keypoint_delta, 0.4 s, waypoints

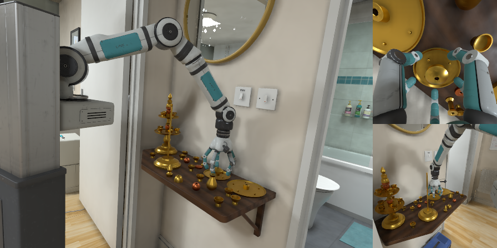R 180 346 955, 0 100 0, -60 0 80, 93, tips 0 -54 147, 52 -17 146, 32 44 147, -33 44 147, -52 -17 147. Base. Camera 384, 1 16 99, 100 -9 0

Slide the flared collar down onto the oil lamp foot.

R496501502502501496497501503t500499500i502500500m500501500r500501500l499500500 B500500500
